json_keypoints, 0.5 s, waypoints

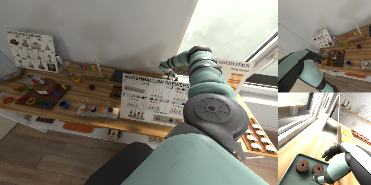R 377 -683 52, 17 -26 -95, -84 -55 0, 44, tips 13 11 104, 17 68 105, 4 68 105. L 414 145 519, 0 0 -100, -100 0 0, 81, tips 13 10 103, 18 -89 104, 3 -90 105. Base. Head -39 47. Camera 107 -52 607, 46 -43 -78, -62 -78 6
{"right": {"points": [357.5, -652.2, 166.4, 404.5, -665.3, 52.1, 350.5, -700.4, 52.1], "thumb": [12.8, 10.9, 104.2], "index": [17.4, 67.9, 105.4], "middle": [3.6, 67.9, 105.4]}, "left": {"points": [414.0, 144.4, 639.0, 363.9, 144.5, 518.9, 464.5, 144.7, 519.0], "thumb": [12.7, 10.3, 103.3], "index": [17.8, -89.1, 104.3], "middle": [3.5, -89.5, 105.2]}, "base": [0.0, 0.0, 0.000], "head": [-0.676, 0.812]}

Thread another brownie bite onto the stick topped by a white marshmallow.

{"right": {"points": [351.0, -654.6, 139.2, 391.9, -671.7, 24.9, 349.2, -698.9, 24.9], "thumb": [12.8, 17.8, 104.3], "index": [17.4, 59.5, 105.5], "middle": [3.7, 59.5, 105.4]}, "left": {"points": [414.1, 144.6, 639.0, 364.0, 144.6, 518.9, 464.6, 144.7, 519.0]}}
